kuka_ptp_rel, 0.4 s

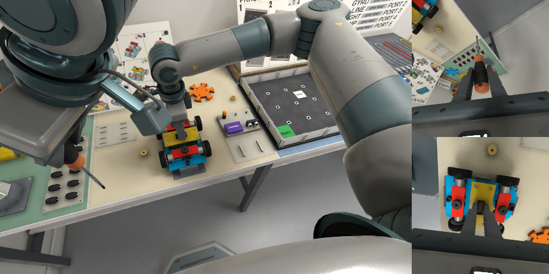R joints 92 23 -99 112 -93 84 0, 522 -49 84, 2 -3 -100, 100 0 2, 16. L joints 141 14 -100 138 -54 93 -8, 342 145 341, 24 50 -83, -89 45 1, 32. Torso joints 655. Base. Camera 126 -21 587, 57 -16 -80, -27 -96 0

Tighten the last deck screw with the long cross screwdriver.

R: GRIP(30.6)
L: GRIP(0.3)
